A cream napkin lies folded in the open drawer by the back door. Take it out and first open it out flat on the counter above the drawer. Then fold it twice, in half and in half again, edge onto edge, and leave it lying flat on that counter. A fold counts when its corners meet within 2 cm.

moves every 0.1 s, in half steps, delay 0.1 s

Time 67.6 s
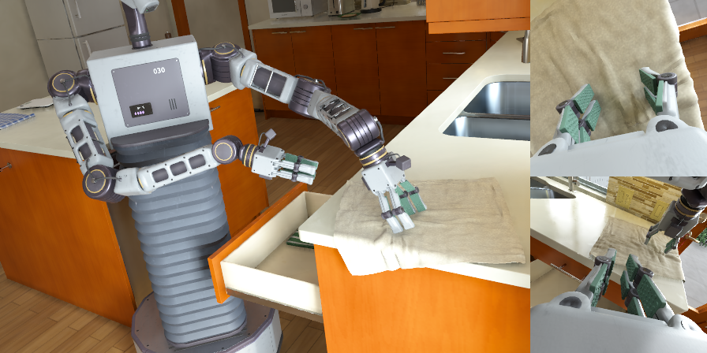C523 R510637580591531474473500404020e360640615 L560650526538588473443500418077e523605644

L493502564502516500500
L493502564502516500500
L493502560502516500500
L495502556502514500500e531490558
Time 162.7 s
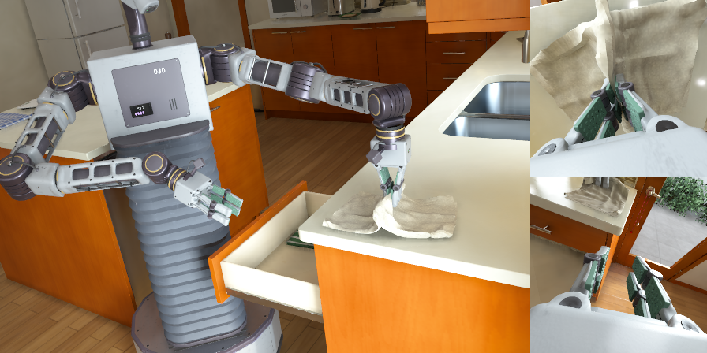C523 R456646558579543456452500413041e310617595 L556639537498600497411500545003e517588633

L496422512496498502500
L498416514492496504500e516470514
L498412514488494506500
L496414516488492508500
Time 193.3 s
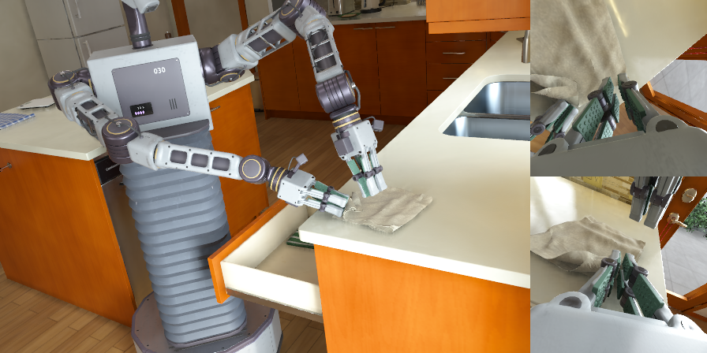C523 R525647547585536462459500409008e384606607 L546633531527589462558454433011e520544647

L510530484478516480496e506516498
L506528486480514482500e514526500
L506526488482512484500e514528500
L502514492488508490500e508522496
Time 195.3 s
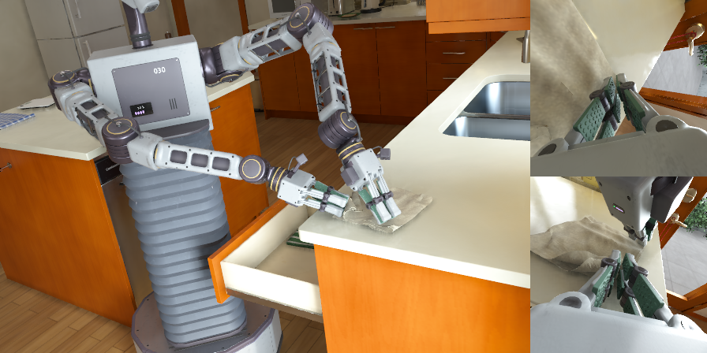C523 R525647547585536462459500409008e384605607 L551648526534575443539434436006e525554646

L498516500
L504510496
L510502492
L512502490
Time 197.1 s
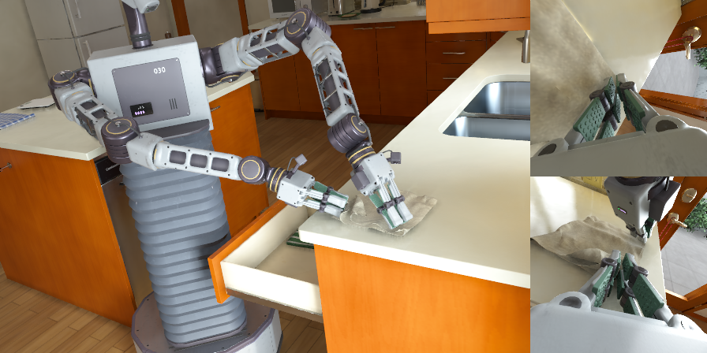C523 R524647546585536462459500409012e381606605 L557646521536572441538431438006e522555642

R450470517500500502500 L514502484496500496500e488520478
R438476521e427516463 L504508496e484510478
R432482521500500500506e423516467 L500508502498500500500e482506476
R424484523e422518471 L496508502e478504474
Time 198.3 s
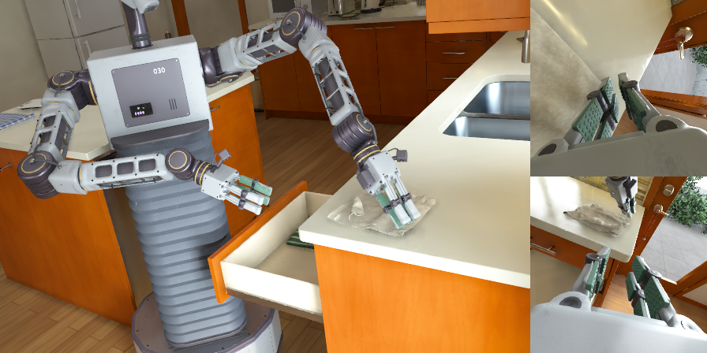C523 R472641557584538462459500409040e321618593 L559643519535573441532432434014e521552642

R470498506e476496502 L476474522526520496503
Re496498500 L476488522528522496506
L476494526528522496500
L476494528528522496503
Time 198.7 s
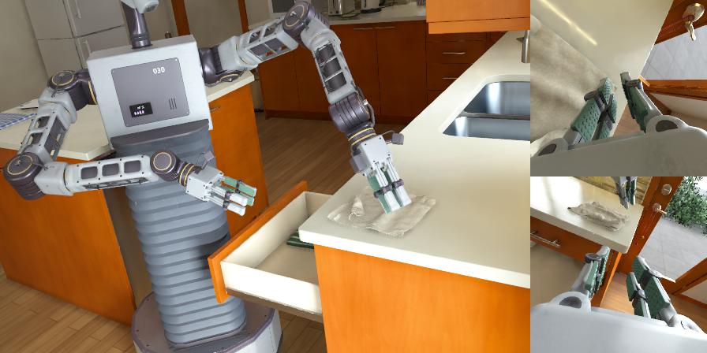C523 R467641558585538462459500409040e318618594 L554639524529582451519445418020e523552645

R496494502 L474490528528522496500
L474490528528522496503
L474490528528520496500
L474492526528520496503
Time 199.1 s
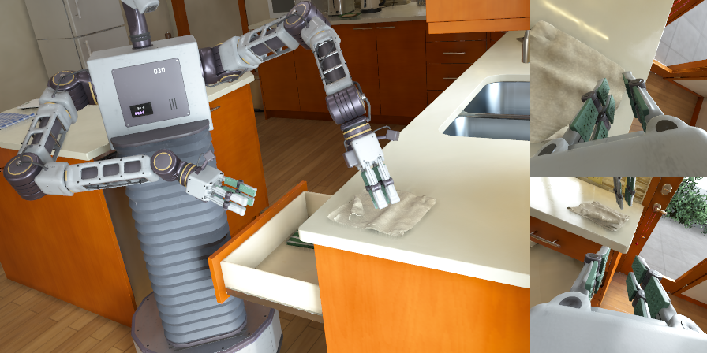C523 R467641558585538462459500409040e318618594 L549637529525590465503463407027e522551644

L474492526528522496500
R498498502 L476492528528522494503
L476492528528520494500
L476492528528520496503
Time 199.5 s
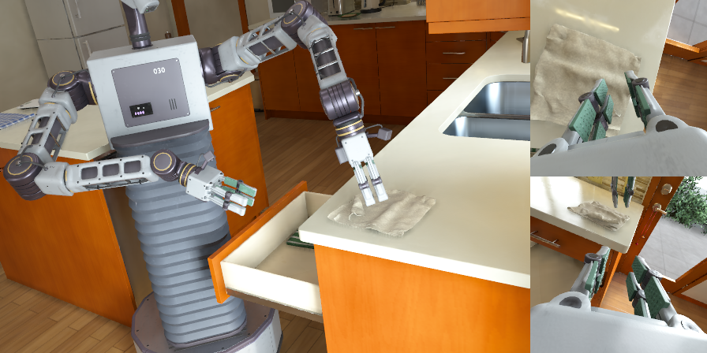C523 R467641558585538462459500409040e318618594 L544637535524595480486483402033e520550642

L478492526526518496500
L482492518520514496500
L490494510
L496496504502502500500
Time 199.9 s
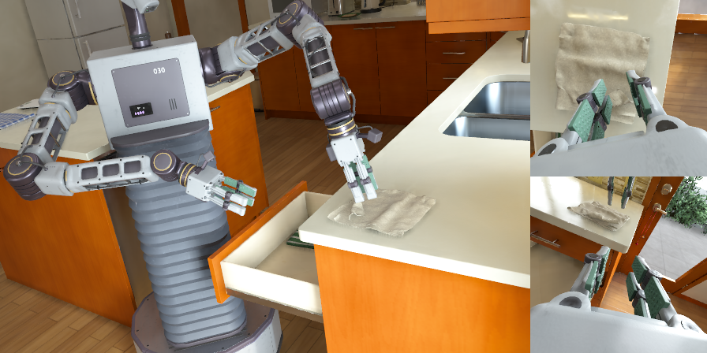C523 R467641558585538462459500409040e318618594 L541636539525597493474500403036e517549640

hold
hold
hold
hold
R498496498
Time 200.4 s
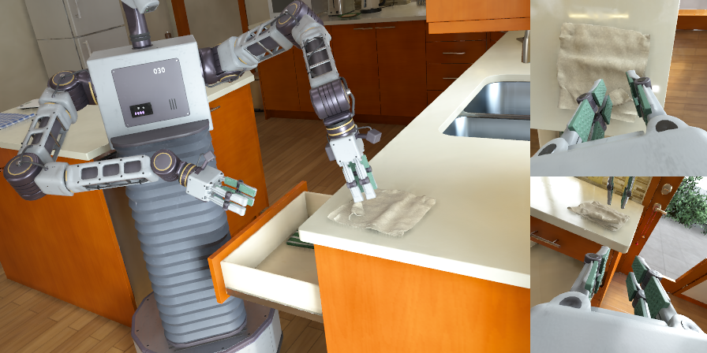C523 R467641558585538462459500409040e318618594 L541636539525597493474500403036e517550640

hold
L496496504
hold
hold
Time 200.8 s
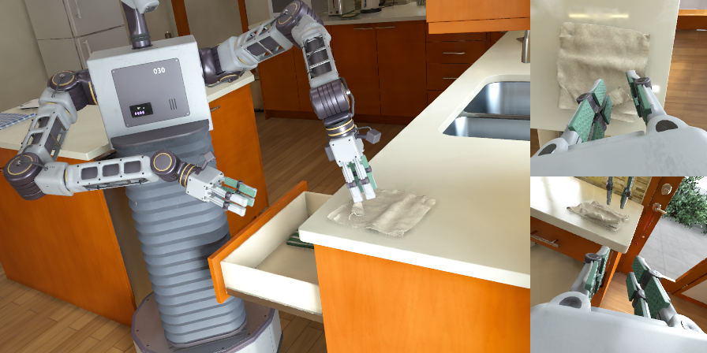C523 R467641558585538462459500409040e318617593 L540636539525597493474500403036e517549640

L490498502498486502497
L484500502498472506500
L480502502498466508497
L478502502498464508496
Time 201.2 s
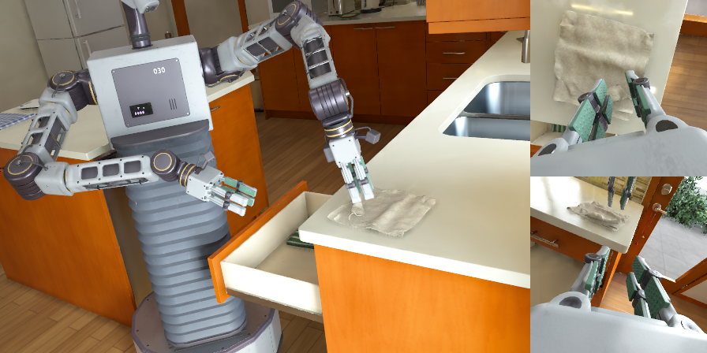C523 R467641558585538462459500409040e318617593 L538637539522597496490498400032e516550638

L478502502496464506500
L478502502496464506500
L478502504498464508500
L478502502498464508496
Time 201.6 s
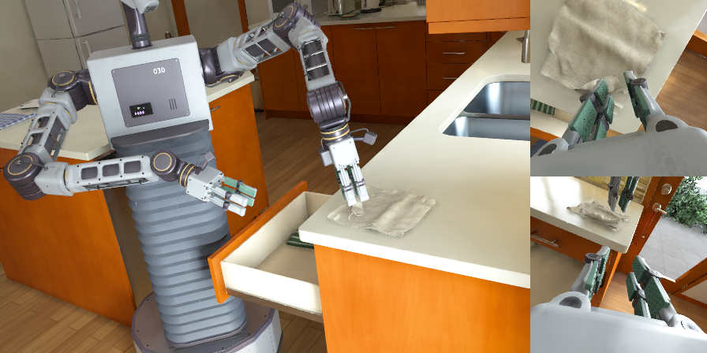C523 R467641558585538462459500409040e318617593 L534638539517598499518496402029e514551636

L480502502496464508500
L480502502496464508500
L478502502498464508500
L478502502498464508495
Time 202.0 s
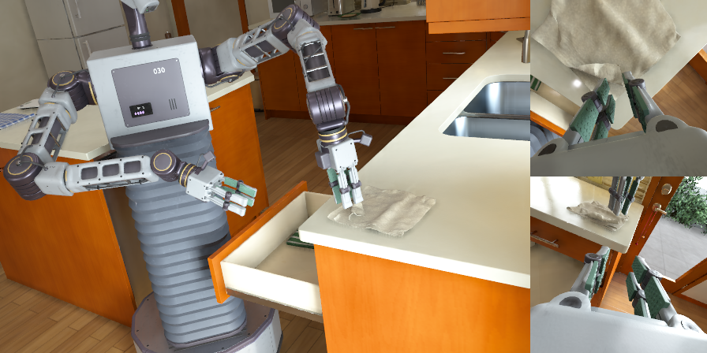C523 R467641558585538462459500409040e318617593 L530639539511599501544496410025e514552635

L478502502496464508500
L478502502496464506500
L478502502498464506500
L478502502498464508496
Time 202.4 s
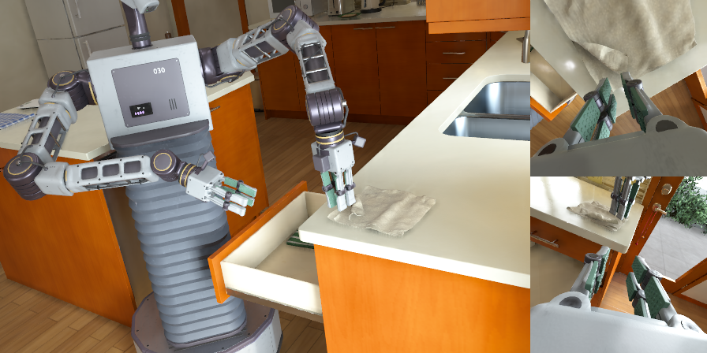C523 R467641558585538462459500409040e318617593 L526641539506600502567497426020e513552634

L480504502496464508500
L482508502496468508500
L484520502498478504500
L486532504498490502500
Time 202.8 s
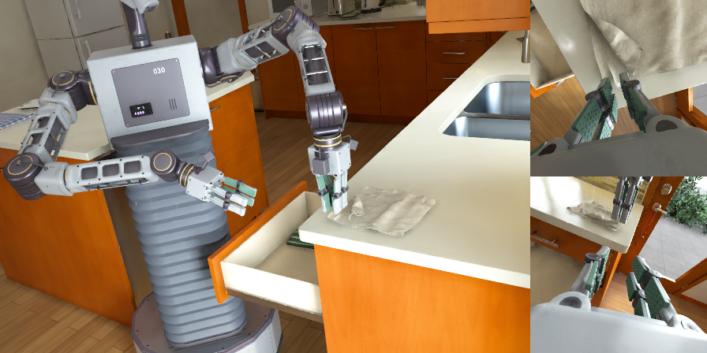C523 R467641558585538462459500409040e318617593 L522644539500600500582500443016e514553634

L490524504
hold
hold
L498494504
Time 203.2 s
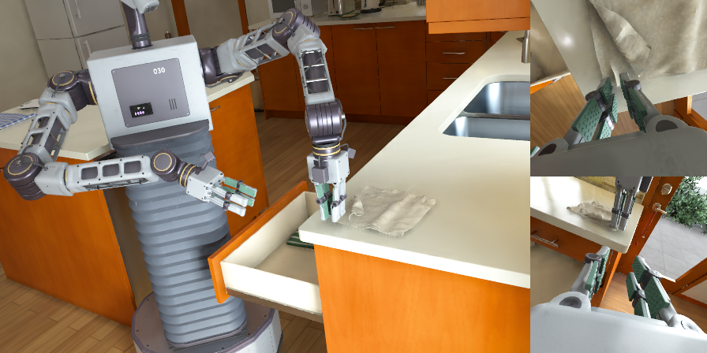C523 R467641558585538462459500409040e318617593 L521647539500600500583500444016e514554634

L498496504
L498502502496500502500
L500508500492500504500
L500510502492500506500
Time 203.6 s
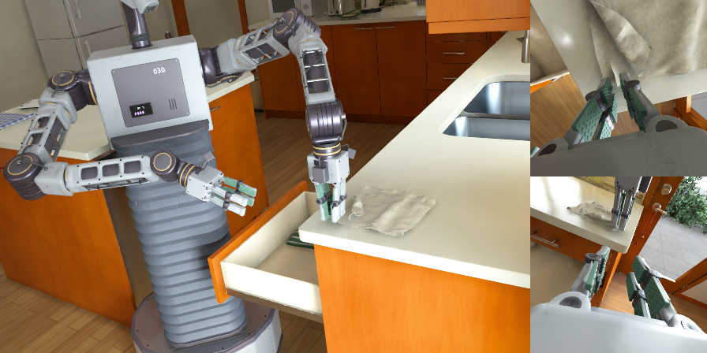C523 R467641558585538462459500409040e318617593 L521648539498600497583500444016e515554636

L500506502492500506500
L498502504494500504500
hold
L496496502
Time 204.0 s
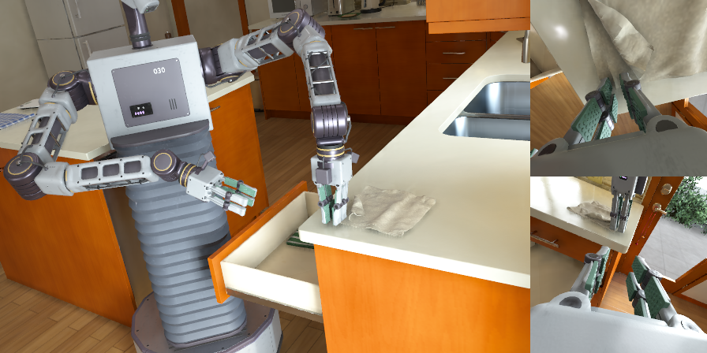C523 R467641558585538462459500409040e318617593 L522650539495600493583500444016e518555638

L498496500500500500492
L498498502500500500484
hold
hold
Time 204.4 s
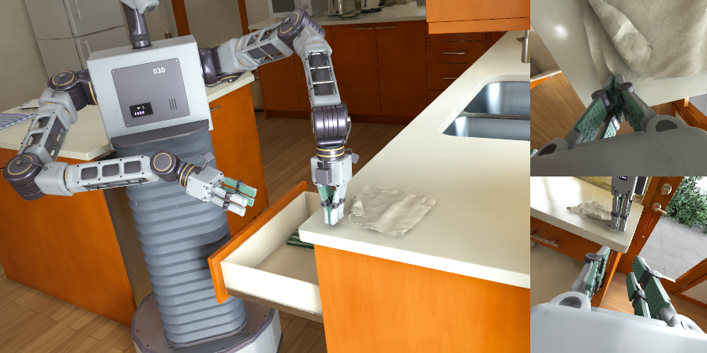C523 R467641558585538462459500409040e318617593 L522650539495600493583500444001e518555637

hold
hold
L498474504
L498454506
L496446508
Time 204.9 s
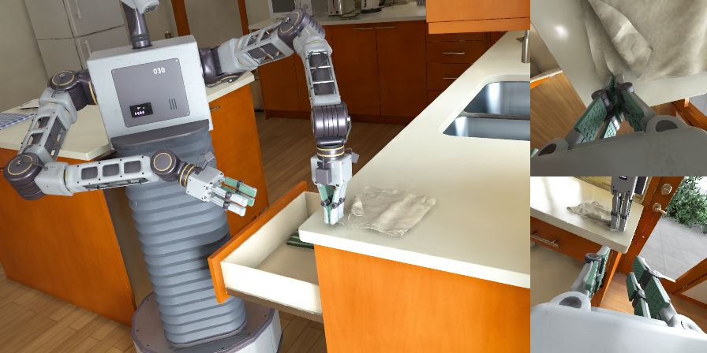C523 R467641558585538462459500409040e318617593 L522647539495600493583500444001e518553639

L494454512
L490476514
L488500512
L490520510
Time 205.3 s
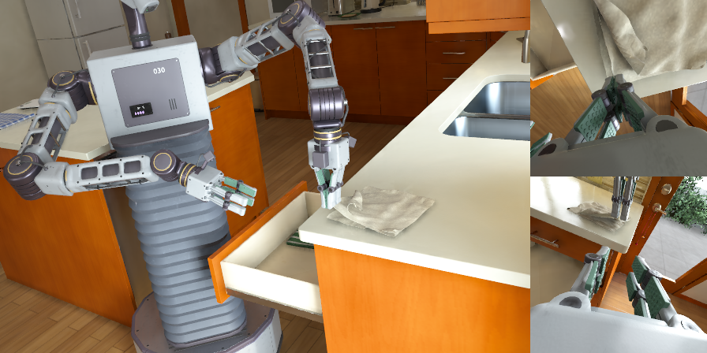C523 R467641558585538462459500409040e318617594 L520641541495600493583500444001e519550641

L494528506
L496530504
L496526500
L498514502
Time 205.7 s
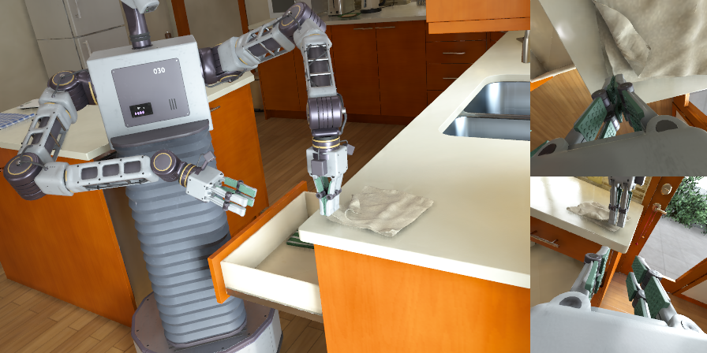C523 R467641558585538462459500409040e318617593 L520647542495600493583500444001e519552640

hold
L498494502
hold
L496496502500500500512
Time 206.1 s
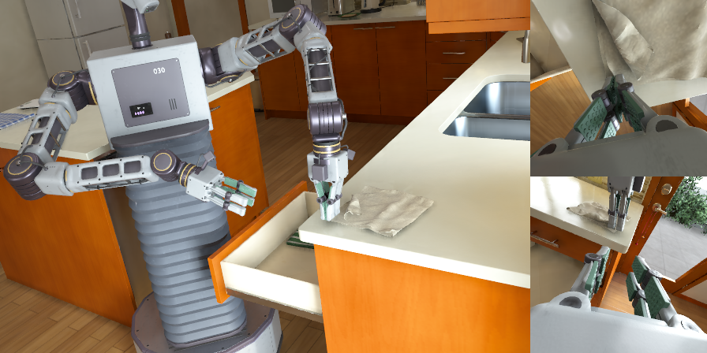C523 R467641558585538462459500409040e318617593 L520649542495600493583500444001e519553640

L498500502
L496502502
L490502506
L484500512
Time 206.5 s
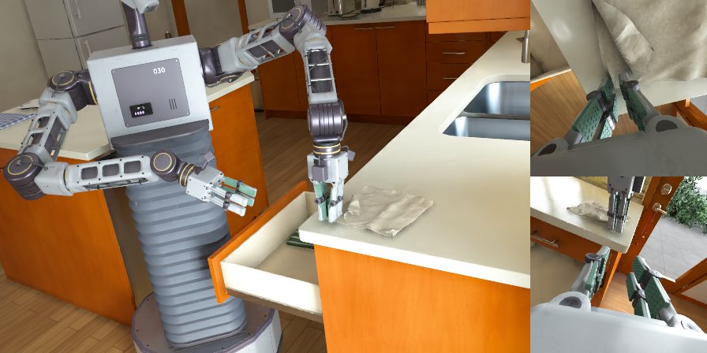C523 R467641558585538462459500409040e318617594 L519650542495600493583500444014e519553640

L482498514
L486494512500502498504
L494472508502510496500
L504446504502520494507
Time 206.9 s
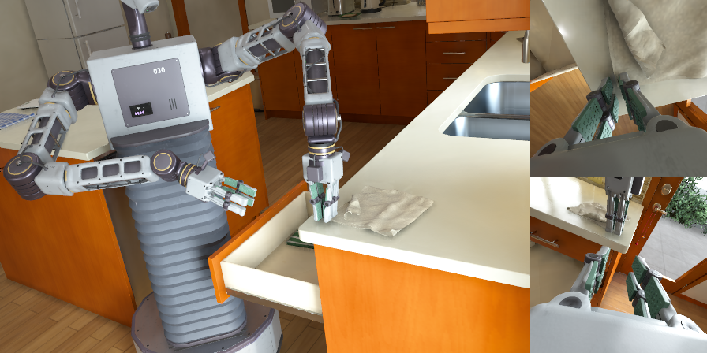C523 R467641558585538462459500409040e318617594 L517650544495600493582500443017e519551641

L512444502502528492500
L516460502504532490500
L518476500504534490500
L518486498504534490504
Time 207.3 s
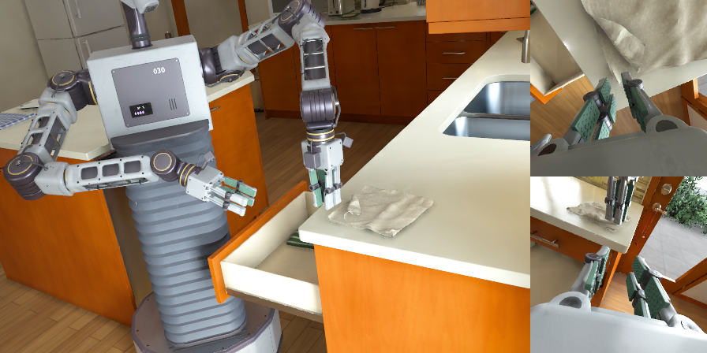C523 R467641558585538462459500409040e318617593 L520640544500600496568496427021e519548642

L516494500504534490500
L518494500504534490500
L520494500504534490500
L520496500504534490503
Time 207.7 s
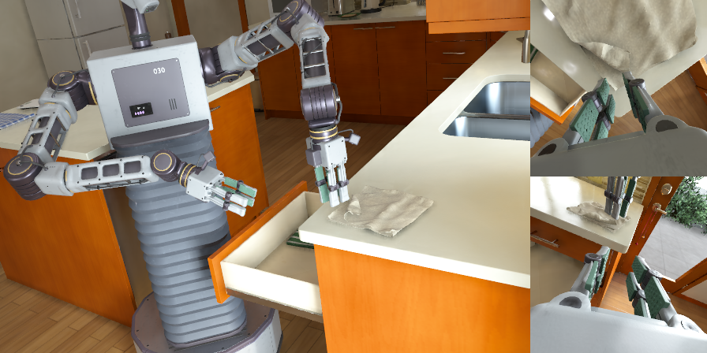C523 R467641558585538462459500409040e318617593 L524639543507600498546495411025e518549641

L520496500504532490500
L520496500502534490500
L520496500502534490500
L520496500504534490504
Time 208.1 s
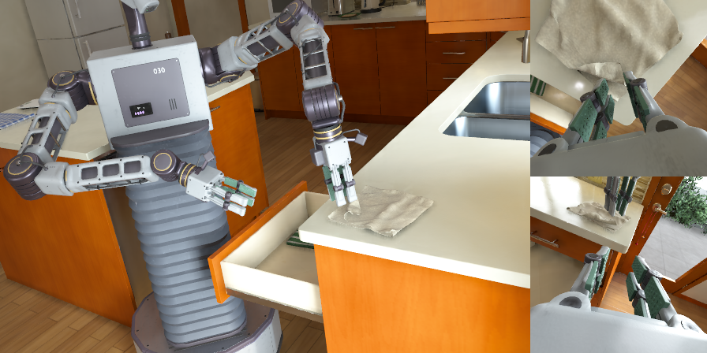C523 R467641558585538462459500409040e318617593 L529639543513599498522495403028e518549640

L520496500504534490500
L520496500504532490500
L520496500502532490500
L520494500502534490504
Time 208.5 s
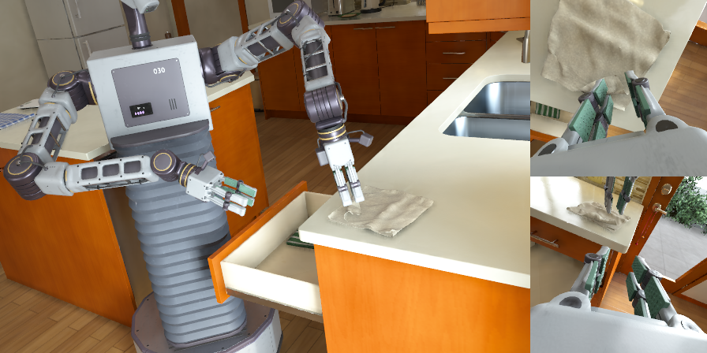C523 R467641558585538462459500409040e318617594 L534639542520598496497497400032e518550641

L518494500504532490500
L514496500502526492500
L508496500502516494500
hold
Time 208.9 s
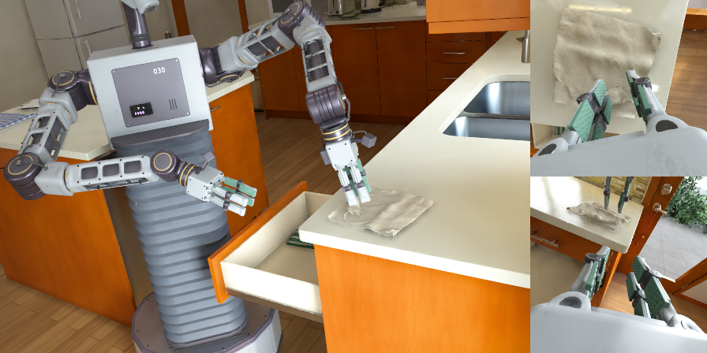C523 R467641558585538462459500409040e318617593 L538639542524597493475500403036e519550641

hold
hold
L496498502500514502497
L496498500502528504496
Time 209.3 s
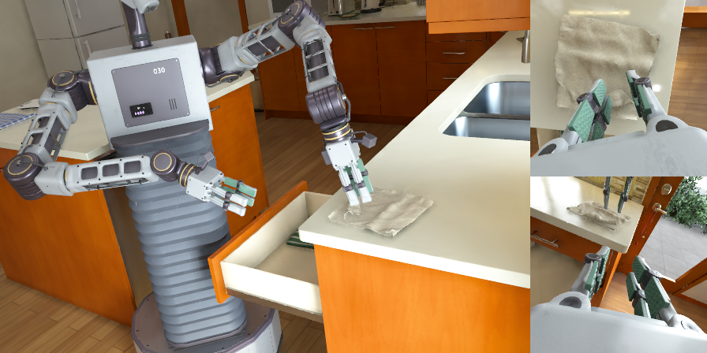C523 R467641558585538462459500409040e318617593 L538639541525597494473501404036e519550642

L498500500504534504500
L498500500504536504500
L496500500504536504500
L496498500504536504496
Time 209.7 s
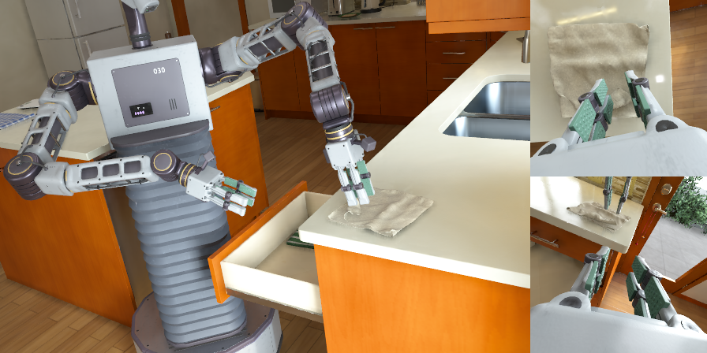C523 R467641558585538462459500409040e318617594 L538640541520598491449502414032e521552643

L496498500504538504500
L498500502506538504500
L498500502506536504500
L496498500504536504496
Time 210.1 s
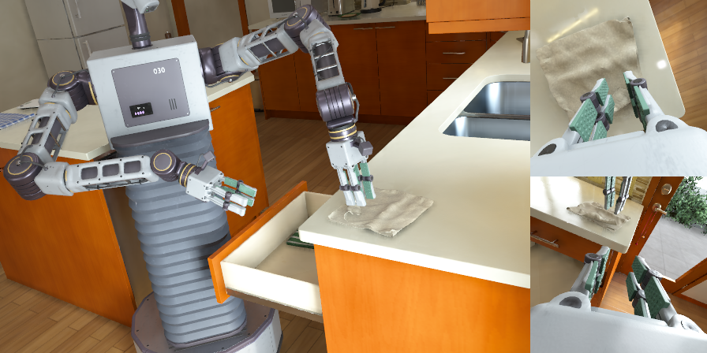C523 R467641558585538462459500409040e318617594 L538640540514599490427503432028e523555643

L496500500504536504500
L498498500504536504500e494514486
L498498502504536504500e490506484
L496498500504538504497e486504480
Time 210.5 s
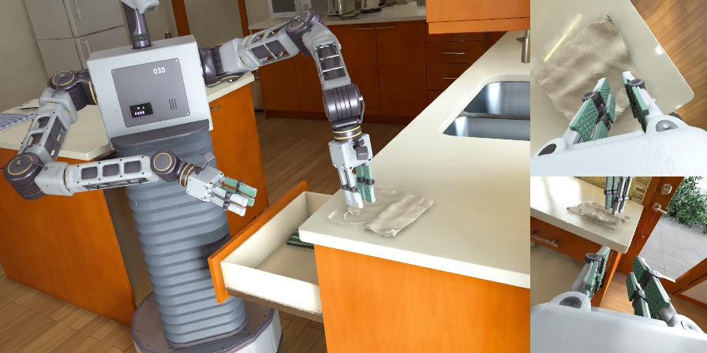C523 R467641558585538462459500409040e318617594 L538641540508599490411502454024e523556643

L496500500504536504500e484504478
L494502502504536504500e482502476
L496510502504528504500e478504472
L496514500502520502500e478504474
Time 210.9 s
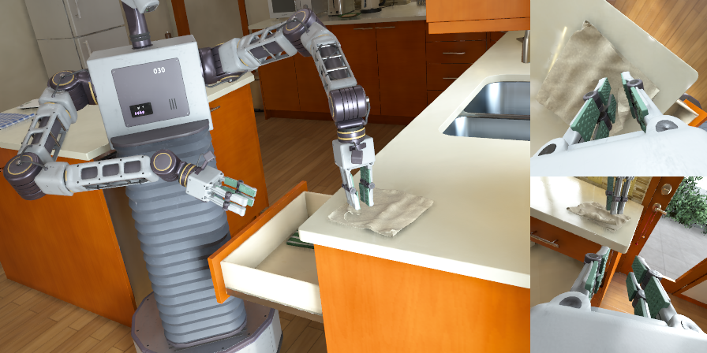C523 R467641558585538462459500409040e318617594 L538642540502600492402500480021e520555640

L498508502e486506480
hold
L498496504500500500500
hold
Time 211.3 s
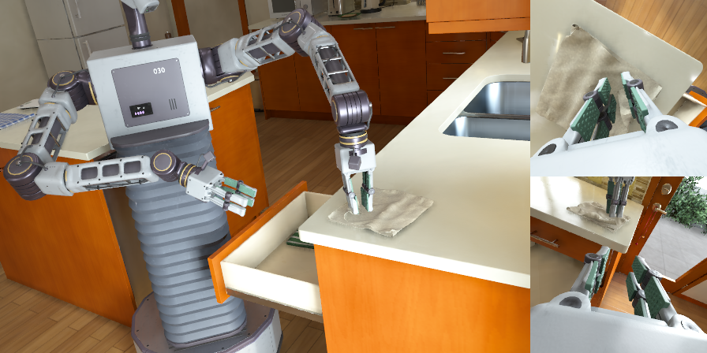C523 R467641558585538462459500409040e318617594 L538645540501600493401500486021e519555639

L498496502
L498496502
L496506500e486506484
L496516500e480504480
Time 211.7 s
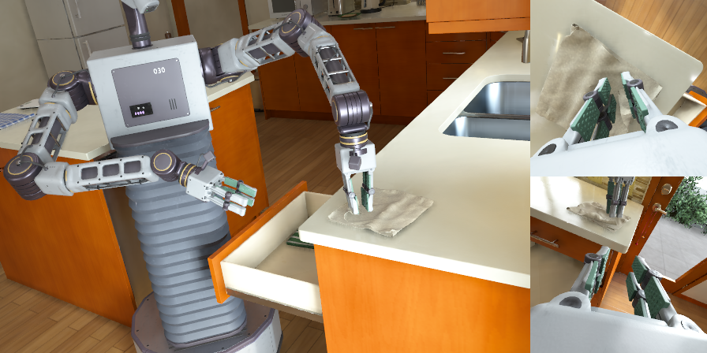C523 R467641558585538462459500409040e318617594 L538646540500600493401499486021e518555638

L496520500e478506474
L498518500500500500479e478506476
L498510500
hold
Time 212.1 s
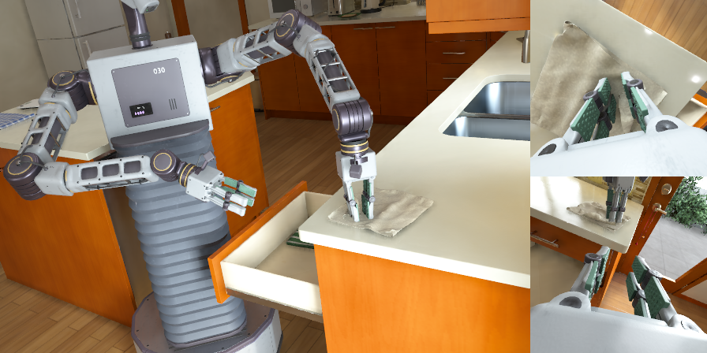C523 R467641558585538462459500409040e318617594 L538650539500600493401499486012e515554635

hold
L498496504
hold
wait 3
L490478502500512498500
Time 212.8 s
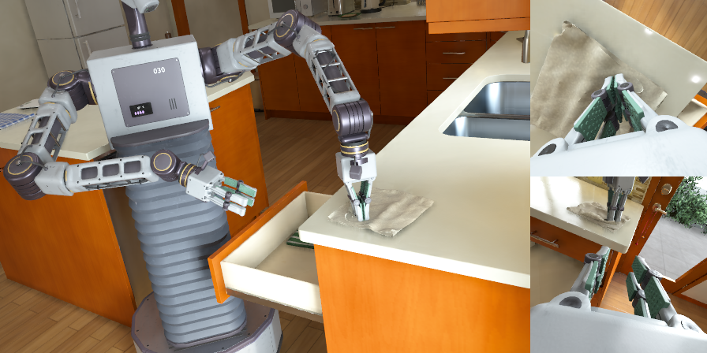C523 R467641558585538462459500409040e318617594 L538650539500600493401499486001e515554635

L482462502500524498500e508504506
L476460504500528500500e514508512
L472470508500530500500e514510510
L468478508500532500500
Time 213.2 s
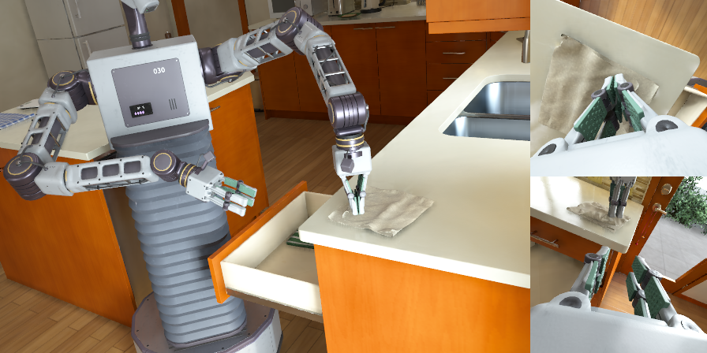C523 R467641558585538462459500409040e318617594 L534644539500600493400500503001e518553639

L466484509500534500500
L464490509500534500500
L462496509500532500500
L462504509500532500500
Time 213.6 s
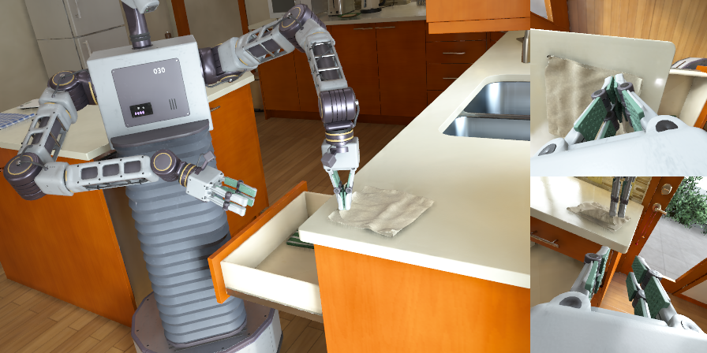C523 R467641558585538462459500409040e318617594 L527642540498600493404500527001e519552641

L464512509500532500500
L470516508500528500500
L476518506500524500500
L480518506500520500500
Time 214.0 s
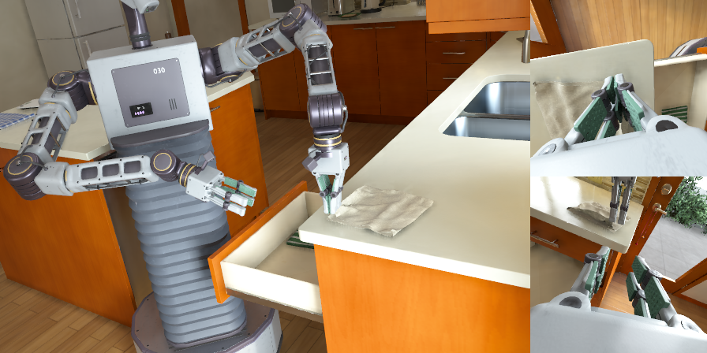C523 R467641558585538462459500409040e318617593 L521645542497600494412500548001e520553640

L484518504500516500500
L490508504
hold
L498496502
